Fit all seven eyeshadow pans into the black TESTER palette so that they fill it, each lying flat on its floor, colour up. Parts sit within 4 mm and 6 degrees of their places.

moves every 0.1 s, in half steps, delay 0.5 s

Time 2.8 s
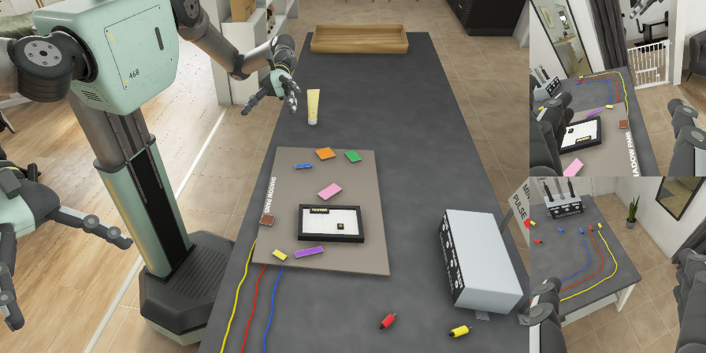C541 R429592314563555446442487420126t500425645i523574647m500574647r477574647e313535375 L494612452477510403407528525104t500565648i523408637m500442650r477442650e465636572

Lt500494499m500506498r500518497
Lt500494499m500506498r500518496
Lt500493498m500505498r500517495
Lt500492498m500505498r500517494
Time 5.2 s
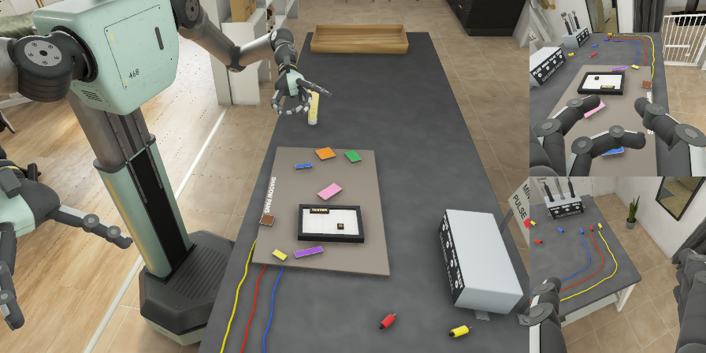C541 R429592315563555446442487420126t500425645i523574647m500574647r477574647e313535375 L513626465506532405401516499038t500528645i523396628m500473647r477522616e461631582

L542534532513480511500r500500495
L529528524510484507500r500500495
L517522515506490506500r500499495
L506512508r500499495
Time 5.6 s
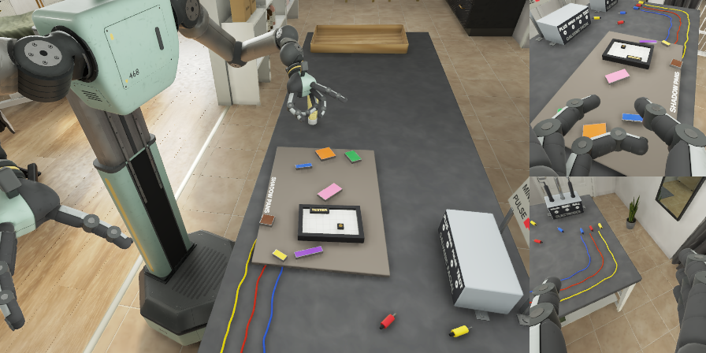C541 R429592315563555446442487420126t500425645i523574647m500574647r477574647e313535375 L527635475520547414402506480038t500528645i523396628m500473647r477523610e463628585

Lr500499495
hold
hold
Lr500500499
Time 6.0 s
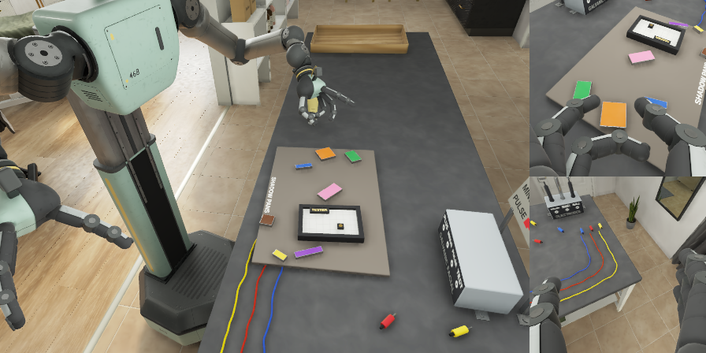C541 R429592315563555446442487420126t500425645i523574647m500574647r477574647e313535375 L535643481527557422405501468038t500528645i523396628m500473647r477523604e465626586

L498500500
L498506500502500500500
L500516498504500502500
L500532496508500504500
L500548492510500503500
L501558490512500503500
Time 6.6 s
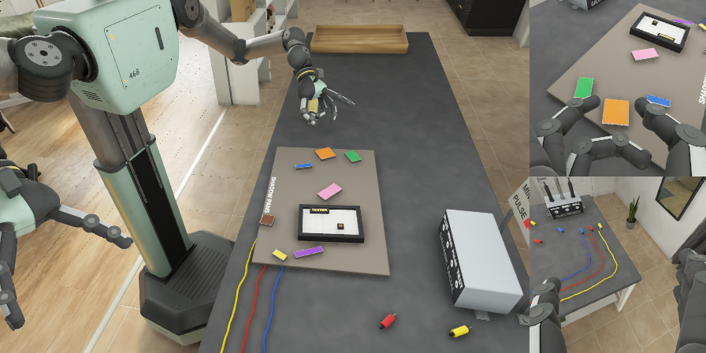C541 R429592315563555446442487420126t500425645i523574647m500574647r477574647e313535375 L536644481527557423406500467038t500528645i523396628m500473647r477522598e466626586

L501558490512500503500
L500548494510500503500
L500534496506500502500
L500520500504500502500
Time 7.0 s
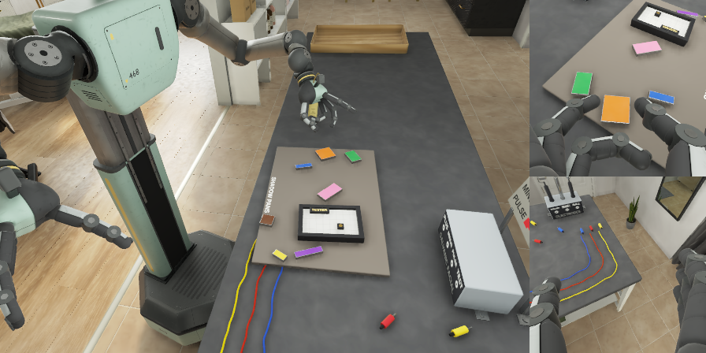C541 R429592315563555446442487420126t500425645i523574647m500574647r477574647e313535375 L536650480526561425406500467038t500528645i523396628m500473647r477522598e467626584

L498510500
L498504502
hold
L500500502
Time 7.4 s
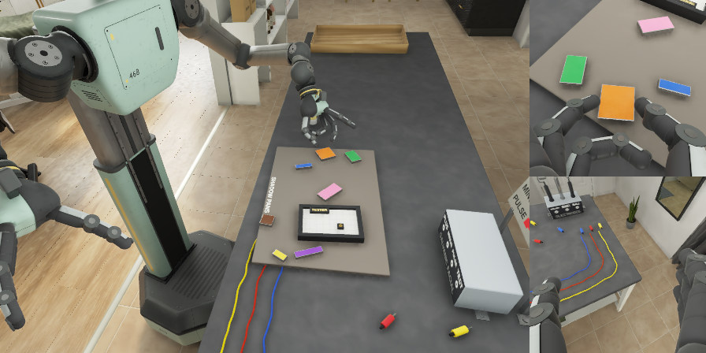C541 R429592315563555446442487420126t500425645i523574647m500574647r477574647e313535375 L537661478525567430406501467038t500528645i523396628m500473647r477522598e468628581

hold
hold
hold
L498500500
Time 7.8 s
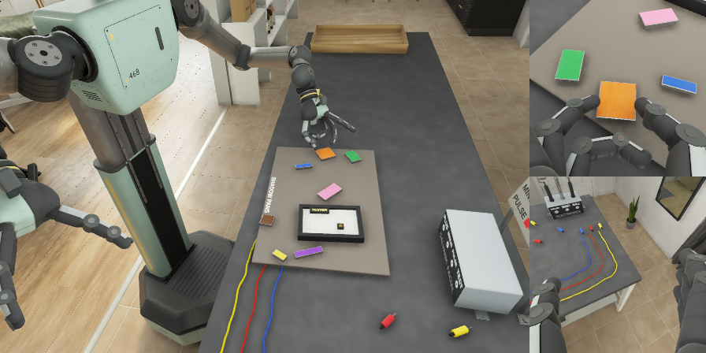C541 R429592315563555446442487420126t500425645i523574647m500574647r477574647e313535375 L537664478524568431406501467038t500528645i523396628m500473647r477522598e468629580

L500502500
L502508498
L502512496
L500514496
L500512498
L500508500
L498504500
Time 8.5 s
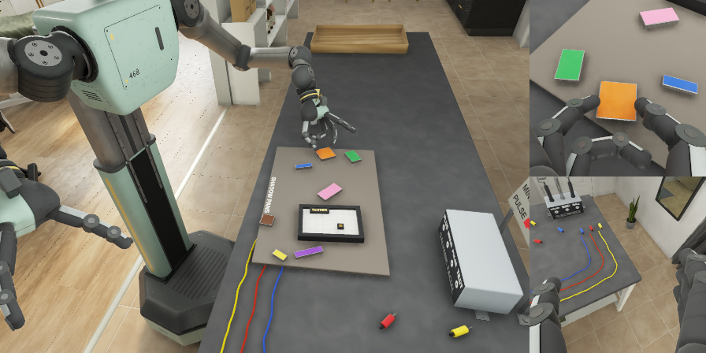C541 R429592315563555446442487420126t500425645i523574647m500574647r477574647e313535375 L537664478524568431406501467038t500528645i523396628m500473647r477522598e468629579

L498502502
hold
Lt500499499
hold
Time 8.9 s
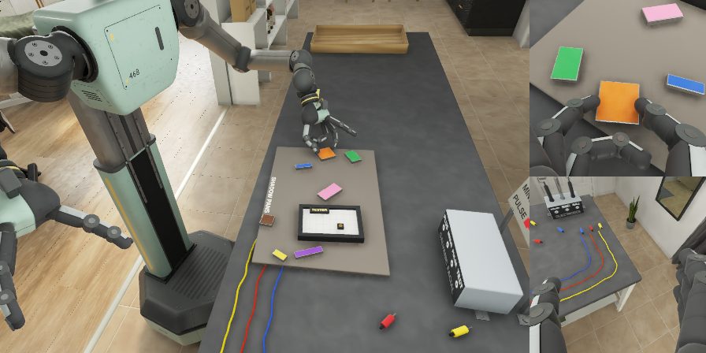C541 R429592315563555446442487420126t500425645i523574647m500574647r477574647e313535375 L537667477524568431406500467038t500528645i523396628m500473647r477522598e468631578

Lt500498500m500506500
Lt500491500
Lt500487500m500508500
Lt500484499m500510499
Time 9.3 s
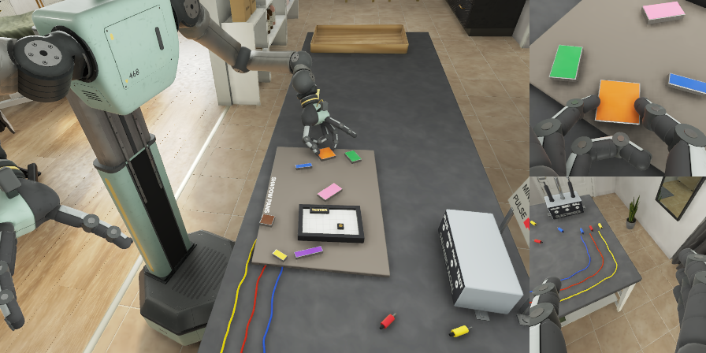C541 R429592315563555446442487420126t500425645i523574647m500574647r477574647e313535375 L537668476524568431406500467037t500528645i523396628m500473647r477522598e468631578

Lt500484498m500513498
Lt500485497m500515497
Lt500487495m500517495
Lt500489494
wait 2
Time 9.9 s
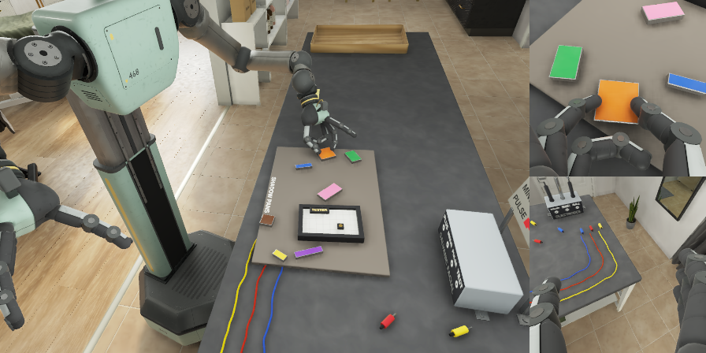C541 R429592315563555446442487420126t500425645i523574647m500574647r477574647e313535375 L537668477524568431406500467031t500523646i523396628m500474648r477522598e468631578

hold
hold
L498496500
L498486500
L502472492
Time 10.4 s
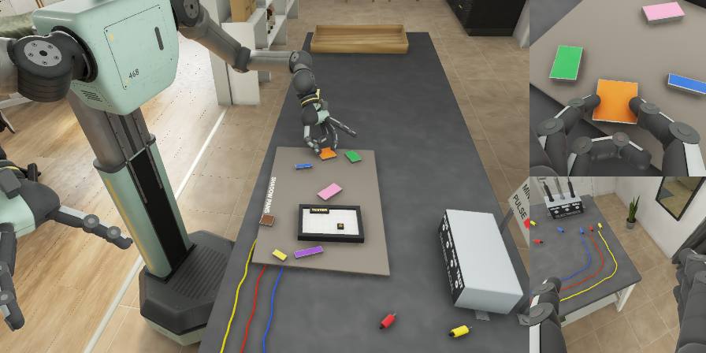C541 R429592315563555446442487420126t500425645i523574647m500574647r477574647e313535375 L538668476525568431406501467031t500522646i523396628m500473648r477522598e468631578

L503460480500502500500
L504460456500508500500
L506466432500512500500
L507480413502516500500
L507490403502516500500
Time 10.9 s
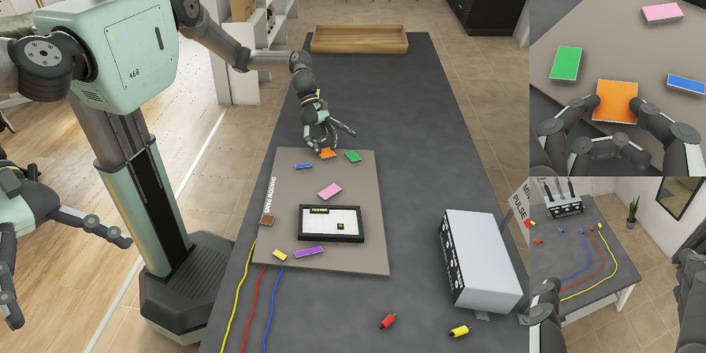C541 R429592315563555446442487420126t500425645i523574647m500574647r477574647e313535375 L537667476524568431406501467031t500522645i523396628m500472648r477522598e468631578

L508494399502516502500
L507498401502518500500
L507496403502518500500
L507498403502516500500
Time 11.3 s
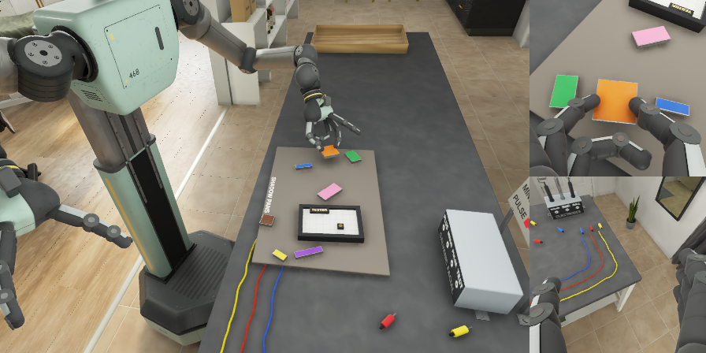C541 R429592315563555446442487420126t500425645i523574647m500574647r477574647e313535375 L538659467521568430404501472031t500522645i523396628m500472648r477522598e476630571

L509496401502516500500
L508498399502516500500
L509498403502516500500
L507500409502516500500
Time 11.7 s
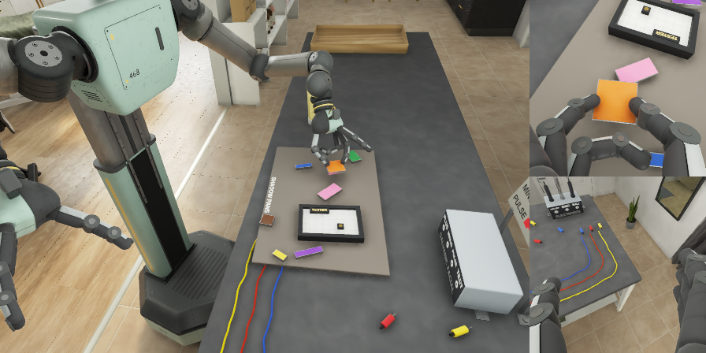C541 R429592314563555446442487420126t500425645i523574647m500574647r477574647e313535375 L540658443510570429401501486031t500522645i523396628m500472648r477522598e490628546

L506500426500514498500
L505502448500508498500
L502502472500504500500
L499500490
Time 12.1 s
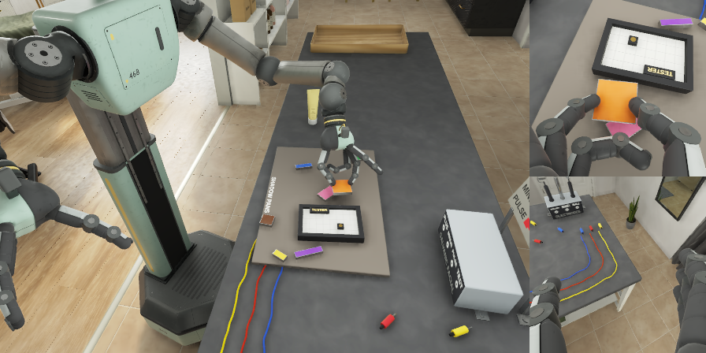C541 R429592315563555446442487420126t500425645i523574647m500574647r477574647e313535375 L541658423502571430400500497031t500522645i523396628m500472648r477522598e495623530

hold
L500500504
hold
hold
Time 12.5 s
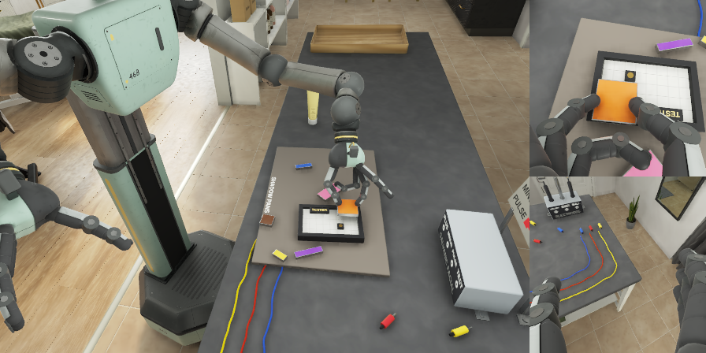C541 R429592314563555446442487420126t500425645i523574647m500574647r477574647e313535375 L542659406495572431400501507031t500522645i523396628m500472648r477522598e499615513

L496498504498500498500
L494498504498498498500
L492500506498498498500
L492504504498498498500
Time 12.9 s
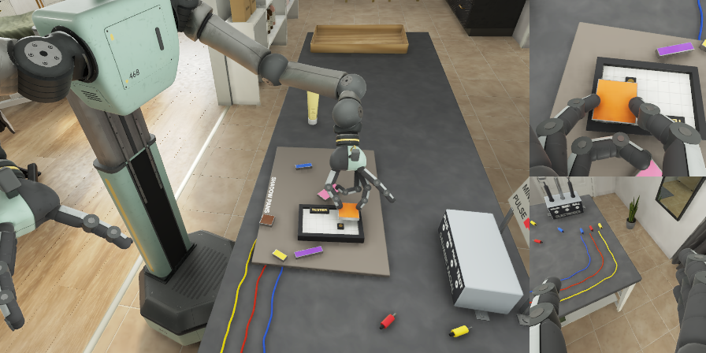C541 R429592315563555446442487420126t500425645i523574647m500574647r477574647e313535375 L543659404495572431400500508031t500522645i523396628m500472648r477522598e499613511

L494510504498498498500
L498512502
L498512502
L498512504
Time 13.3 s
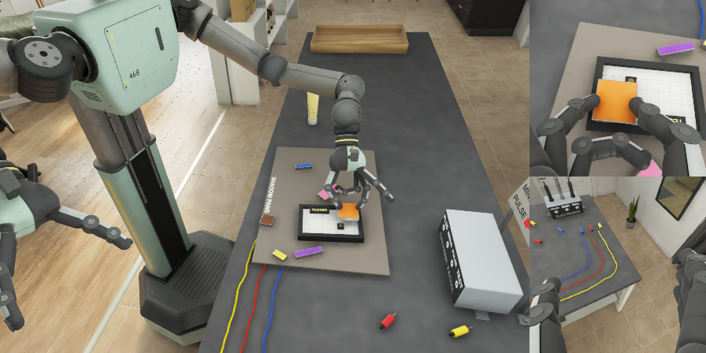C541 R429592314563555446442487420126t500425645i523574647m500574647r477574647e313535375 L542659404496571430400501507031t500522645i523396628m500472648r477522598e498615512

L500508504
hold
L502498504
hold
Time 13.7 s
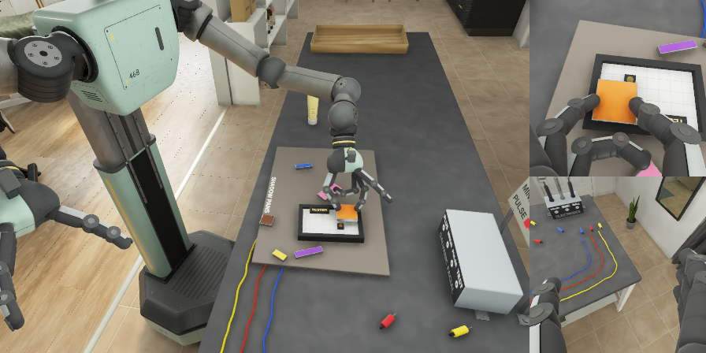C541 R429592314563555446442487420126t500425645i523574647m500574647r477574647e313535375 L542661405498571429400502506031t500522645i523396628m500472648r477522598e497617513

hold
L500498504
hold
hold
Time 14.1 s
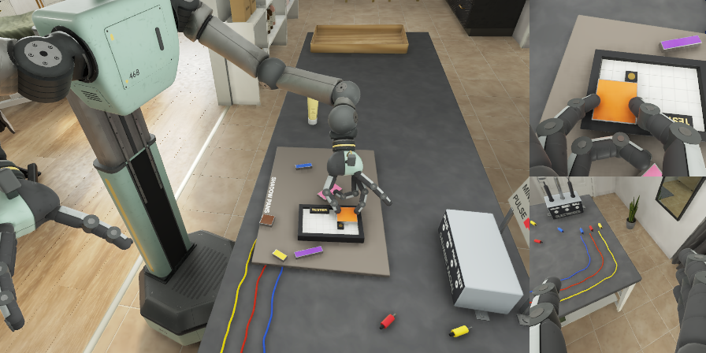C541 R429592314563555446442487420126t500425645i523574647m500574647r477574647e313535375 L542664405497571429400502506031t500522645i523396628m500472648r477522598e497618513

L502498504
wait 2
Lt500508500m500501500
Lt500514499m500501500
Lt500518499m500499500
Lt500509500
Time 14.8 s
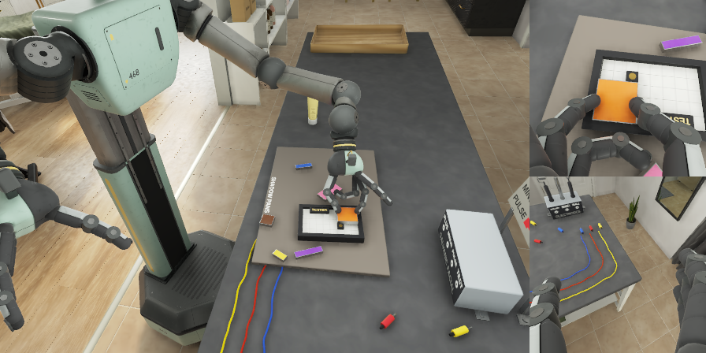C541 R429592314563555446442487420126t500425645i523574647m500574647r477574647e313535375 L542664405497571429400502506031t500522645i523396628m500473648r477522598e497617513

Lt500499500m500497499
Lt500493501
Lt500493500
Lt500495500m500499499
hold
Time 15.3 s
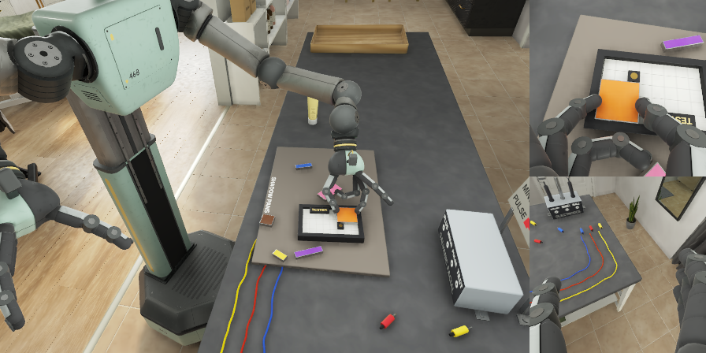C541 R429592315563555446442487420126t500425645i523574647m500574647r477574647e313535375 L543664405497571429400502506043t500534644i523396628m500474648r477522598e497617513

hold
hold
hold
L496498502
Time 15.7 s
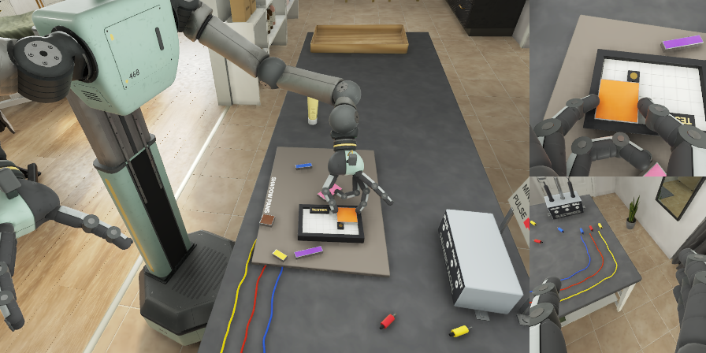C541 R429592314563555446442487420126t500425645i523574647m500574647r477574647e313535375 L542664405497571429400502506041t500531645i523396628m500471647r477522598e497617513

hold
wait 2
L498490504
L498484506
L493482518
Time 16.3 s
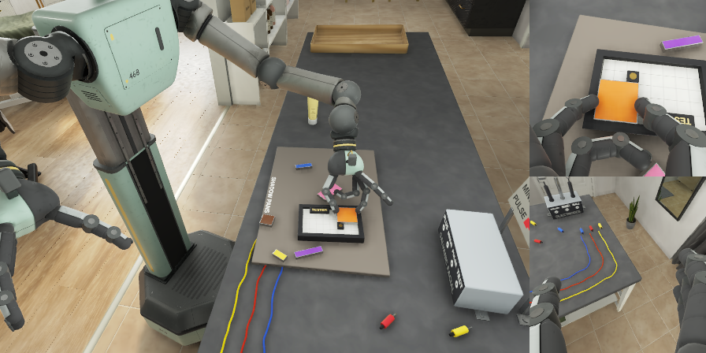C541 R429592314563555446442487420126t500425645i523574647m500574647r477574647e313535375 L542664405497571429400502506040t500528645i523396628m500471647r477522598e497618513

L484484537498498500500
L475488561496494500500
L468494580496492500500
L461498592496492502500
L459498596494492502500
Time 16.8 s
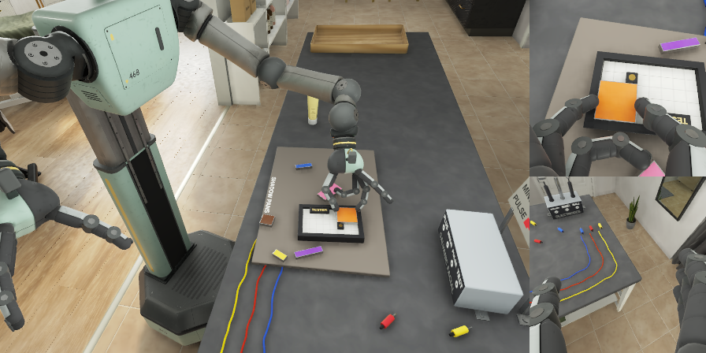C541 R429592314563555446442487420126t500425645i523574647m500574647r477574647e313535375 L542662405498571429400503506039t500528645i523396628m500471647r477522598e497617514

L461500596494492500500
L461500594496492500500
L459500594496492502500
L459500598496492502500
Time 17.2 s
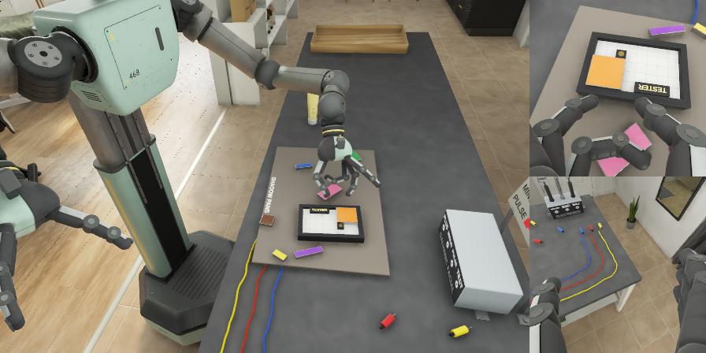C541 R429592315563555446442487420126t500425645i523574647m500574647r477574647e313535375 L536660422501569428400502500039t500528645i523396628m500471647r477522598e492627532

L461500596496492500500
L463504592494492500500
L468512576496492500500
L477516557498494500500
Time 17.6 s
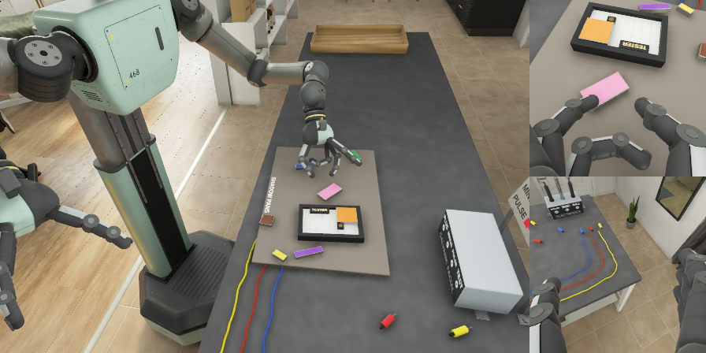C541 R429592314563555446442487420126t500425645i523574647m500574647r477574647e313535375 L529660440505567426400502494039t500528645i523396628m500471647r477522598e485632548

L488514533
L493512514
L498506504498500500500
hold
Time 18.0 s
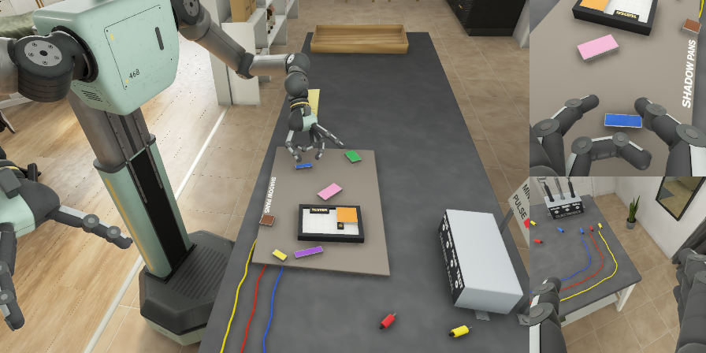C541 R429592315563555446442487420126t500425645i523574647m500574647r477574647e313535375 L521661460510564424401501488039t500528645i523396628m500471647r477522598e472633569

hold
hold
L498500498
L500504492
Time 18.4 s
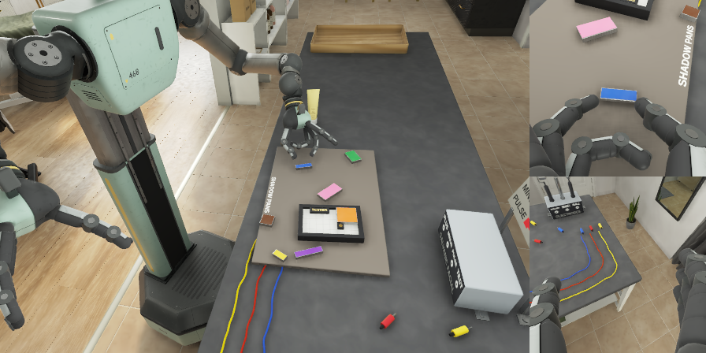C541 R429592315563555446442487420126t500425645i523574647m500574647r477574647e313535375 L519664466511564424401501486039t500528645i523396628m500471647r477522598e465633577

L499508486
L499510482
L499512484
L499512490
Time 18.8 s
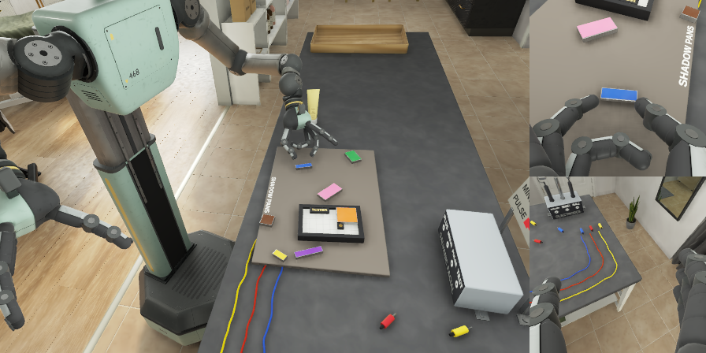C541 R429592315563555446442487420126t500425645i523574647m500574647r477574647e313535375 L519664466511563424401501486039t500528645i523396628m500471647r477522598e465633577

L498510496
hold
L498502502
hold
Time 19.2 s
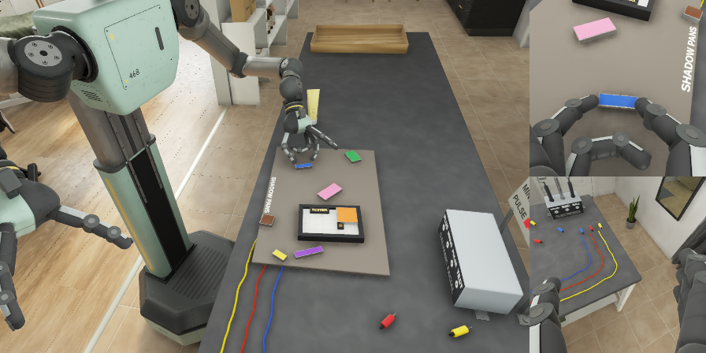C541 R429592315563555446442487420126t500425645i523574647m500574647r477574647e313535375 L519666462511563424401501486039t500528645i523396628m500471647r477522598e465634575

hold
Lt500499500
hold
Lt500498501
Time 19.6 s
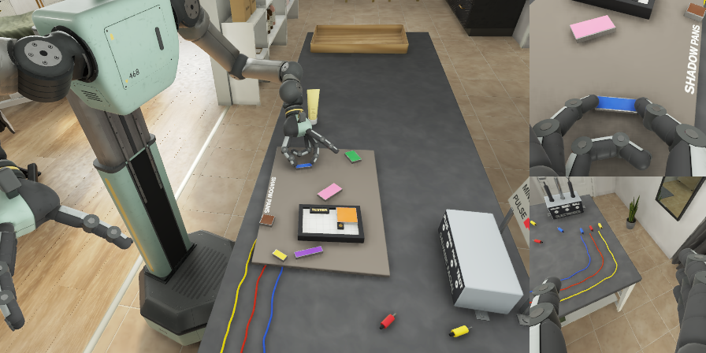C541 R429592315563555446442487420126t500425645i523574647m500574647r477574647e313535375 L519668461511563423401501486039t500528645i523396628m500471647r477522598e465636573

hold
L500500502
Lt500499500
L500500502
Lt500500499
Lt500501498
Lt500494498m500506500
Lt500490498m500508500
Lt500486499m500511500
Lt500486500m500512499
Lt500487500m500514498
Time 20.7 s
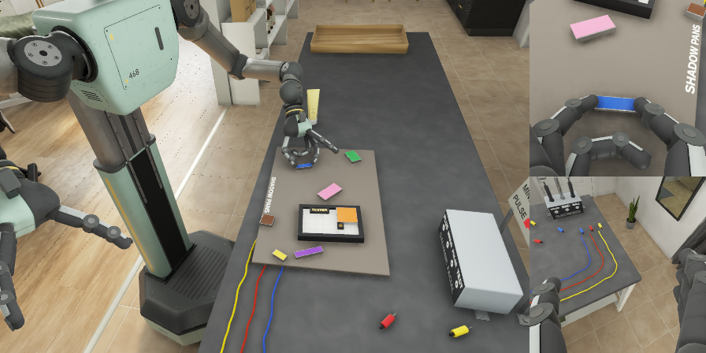C541 R429592315563555446442487420126t500425645i523574647m500574647r477574647e313535375 L519668461511563423401501486038t500527645i523396628m500471647r477522598e465636573

Lt500489499m500517495
Lt500491498m500517496
Lt500494496
hold
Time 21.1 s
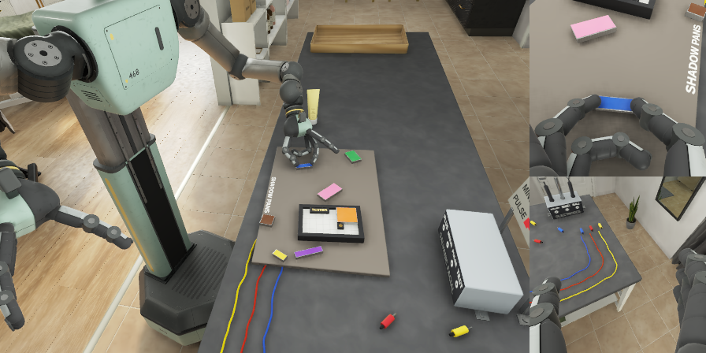C541 R429592315563555446442487420126t500425645i523574647m500574647r477574647e313535375 L519668461511563423401501486032t500523644i523396628m500473648r477522598e465636573

hold
hold
hold
L498496502
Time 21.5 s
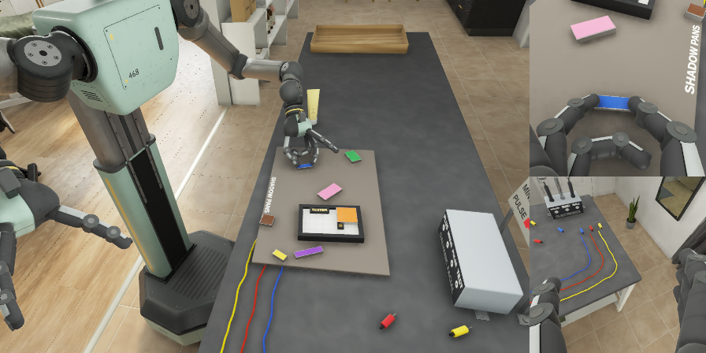C541 R429592315563555446442487420126t500425645i523574647m500574647r477574647e313535375 L519668461511563423401501486031t500521647i523396628m500472649r477522598e465636573

L498486500500500502500
L498472496500496502500
L497460488500490500500
L495460476502482500500
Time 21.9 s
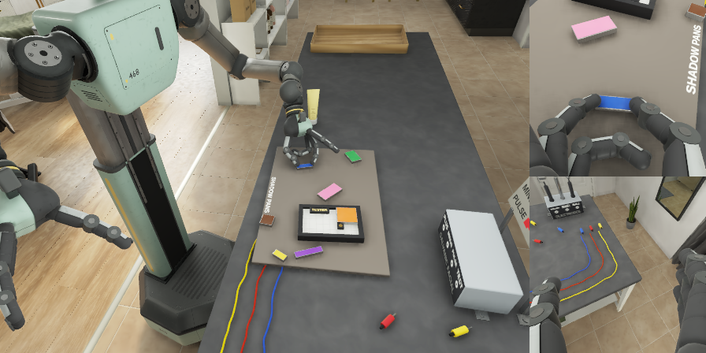C541 R429592315563555446442487420126t500425645i523574647m500574647r477574647e313535375 L519668461512563423401501486031t500522645i523396628m500473649r477522598e465636573

L494468464502474500500
L493480454500468500500
L493490446500464500500
L491496444502462500500
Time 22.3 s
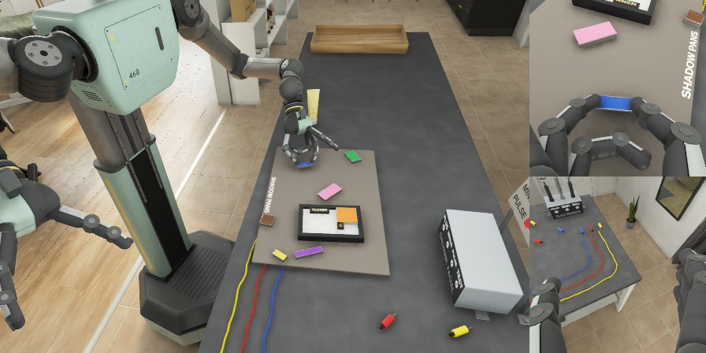C541 R429592315563555446442487420126t500425645i523574647m500574647r477574647e313535375 L519663460514564424402501483031t500523645i523396628m500474649r477522598e466635573

L493498446502462500500
L493496448500464500500
L493496446500462500500e496516456
L493498448502462500500e545486476
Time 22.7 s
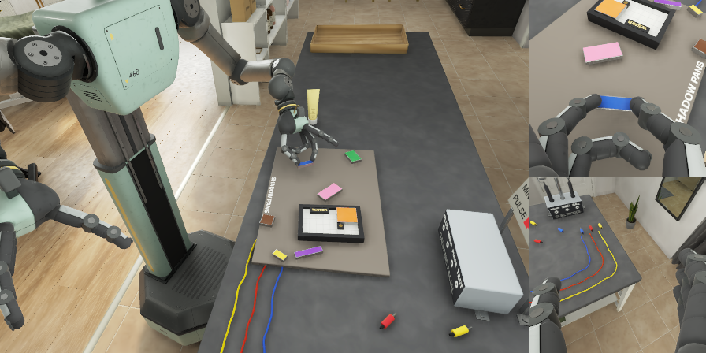C541 R429592315563555446442487420126t500425645i523574647m500574647r477574647e313535375 L518659450530564430408500461031t500523645i523396628m500474649r477522598e465641564

L493498450502464500500e591460477
L495500452500464500500e614442458
L495502450500462500500e616434430
L493502450500462502500e597434407
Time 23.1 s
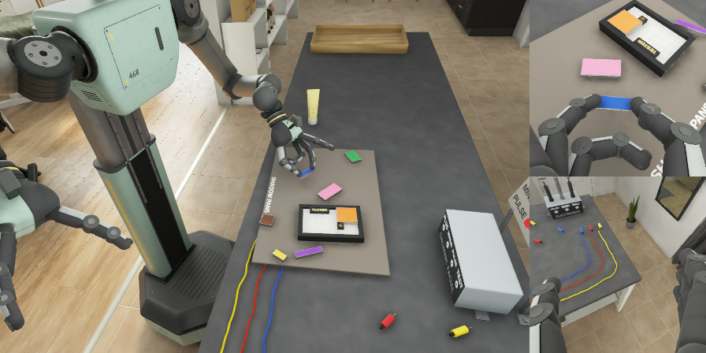C541 R429592314563555446442487420126t500425645i523574647m500574647r477574647e313535375 L517658440545565439420500440031t500523645i523396628m500474649r477522598e460646553

L493500448500462502500
L493496448502464500500
L491496446502464500500
L493498446500464502500
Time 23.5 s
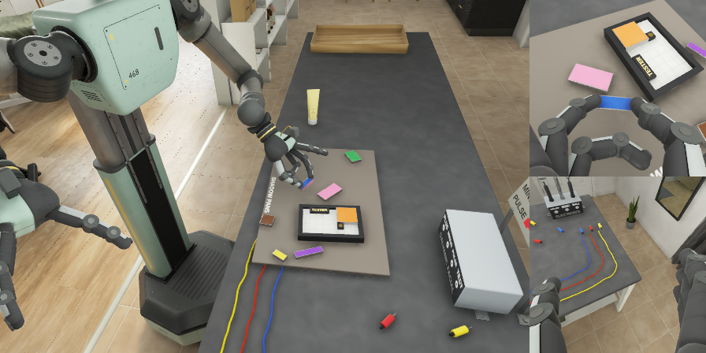C541 R429592315563555446442487420126t500425645i523574647m500574647r477574647e313535375 L516658428560566455439500420031t500523645i523396628m500474649r477522598e476640545

L493500450500466502500e484478389
L494500458500470502500
L496502468500478500500
L497502484500486500500
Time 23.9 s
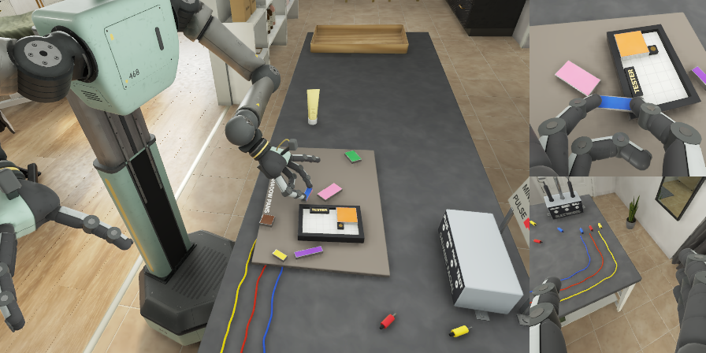C541 R429592314563555446442487420126t500425645i523574647m500574647r477574647e313534375 L515659416571567477468501405031t500523645i523396628m500474649r477522598e492626517

L498500496
L500500502
hold
hold
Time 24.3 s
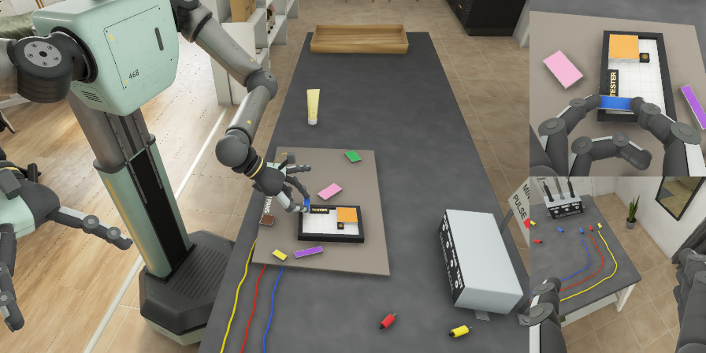C541 R429592314563555446442487420126t500425645i523574647m500574647r477574647e313535375 L514659407573568491488501401031t500523645i523396628m500474649r477522598e489622501

hold
L498498500500500502500
L498498498500498504500
L498500498500498506500
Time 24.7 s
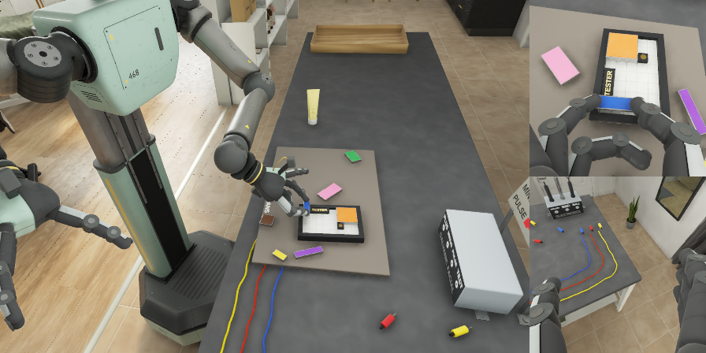C541 R429592315563555446442487420126t500425645i523574647m500574647r477574647e313535375 L514660405573568495492501400031t500523645i523396628m500474649r477522598e486621496

L498504498500500506500
L498508500
L498512502
L500510502
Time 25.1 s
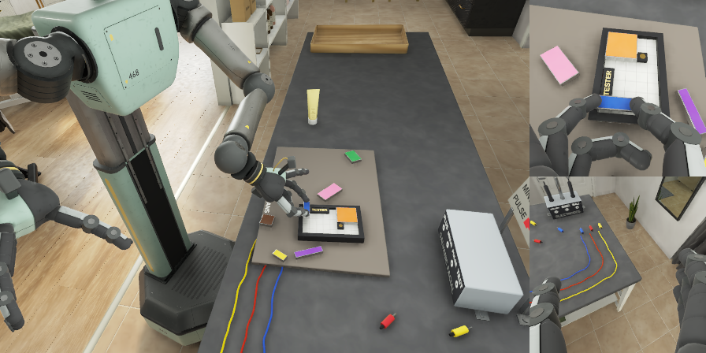C541 R429592314563555446442487420126t500425645i523574647m500574647r477574647e313535375 L514660405573569495492501400031t500523645i523396628m500474649r477522598e486622496

L498508504
L498506504
L498504506
L498500508
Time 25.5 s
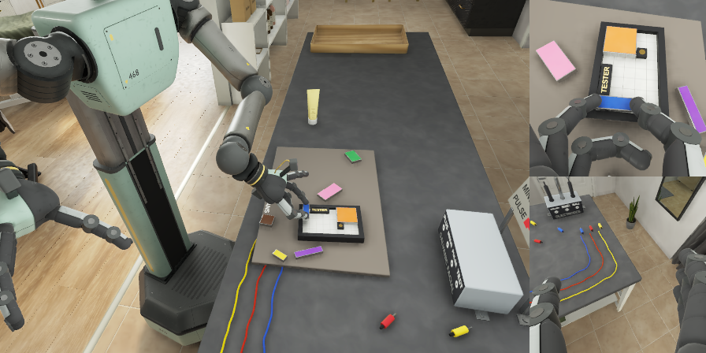C541 R429592314563555446442487420126t500425645i523574647m500574647r477574647e313535375 L513661404570571495492501400031t500523645i523396628m500474649r477522598e484623495

L499498510
hold
hold
hold
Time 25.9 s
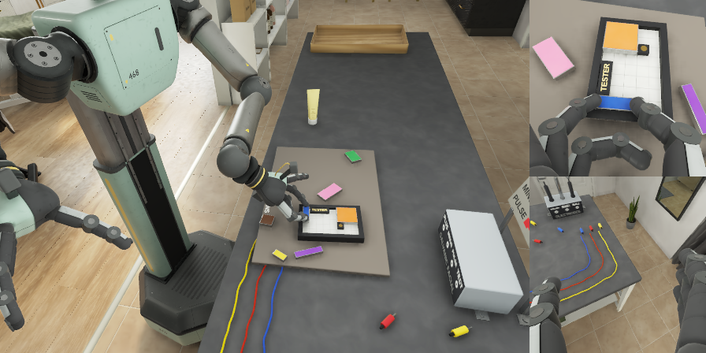C541 R429592314563555446442487420126t500425645i523574647m500574647r477574647e313535375 L513664404571571495492501400031t500523645i523396628m500474649r477522598e483624495

Lt500508500m500499500
Lt500513499
Lt500516499m500499500
Lt500506500
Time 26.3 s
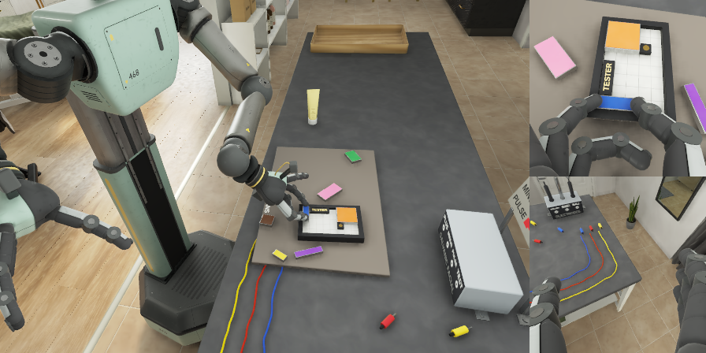C541 R429592314563555446442487420126t500425645i523574647m500574647r477574647e313535375 L513664405571571495492501400031t500524645i523396628m500475649r477522598e484624496

Lt500497500m500498499
Lt500493500
Lt500493500m500498498
hold
hold
